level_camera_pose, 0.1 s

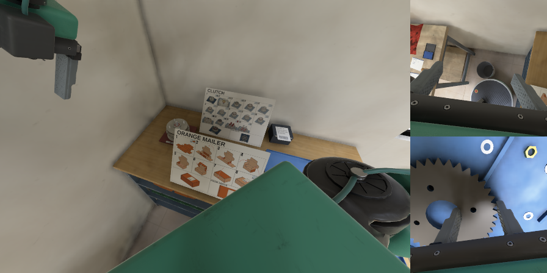R 665 690 206, 0 100 1, 93 0 37, 56. L -251 96 155, -56 80 -21, 25 40 88, 110. Base. Head -30 49. Camera 715, 0 75 66, 100 0 0
R666673301500600501593500537056 L437524289444580479525540588110 B500500500 E500500

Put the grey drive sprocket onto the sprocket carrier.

R666671302500600501593500537044 E501500
